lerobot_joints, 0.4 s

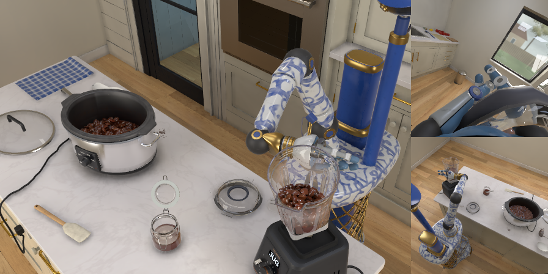R joints 26 19 44 96 80 92 -18, 400 300 1332, -37 93 7, 93 37 -3, 28, tips 0 31 132, 12 13 155, -15 8 155. Torso joints 520. Camera 1230 708 2154, -49 -58 -64, -73 68 -6
{"j1.pos": 26.2, "j2.pos": 19.2, "j3.pos": 43.8, "j4.pos": 96.0, "j5.pos": 79.6, "j6.pos": 92.4, "j7.pos": -17.6, "grip.pos": 20, "thumb_x.pos": 0.0, "thumb_y.pos": 30.8, "thumb_z.pos": 132.0, "index_x.pos": 12.2, "index_y.pos": 13.4, "index_z.pos": 155.4, "middle_x.pos": -14.8, "middle_y.pos": 7.9, "middle_z.pos": 155.3, "t1.pos": 519.8}

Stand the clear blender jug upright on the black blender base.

{"j1.pos": 23.8, "j2.pos": 21.9, "j3.pos": 44.4, "j4.pos": 90.2, "j5.pos": 73.7, "j6.pos": 97.1, "j7.pos": -16.9, "grip.pos": 20, "thumb_x.pos": 0.0, "thumb_y.pos": 37.0, "thumb_z.pos": 125.8, "index_x.pos": 13.8, "index_y.pos": 3.7, "index_z.pos": 154.7, "middle_x.pos": -15.1, "middle_y.pos": 8.2, "middle_z.pos": 155.5, "t1.pos": 520.3}
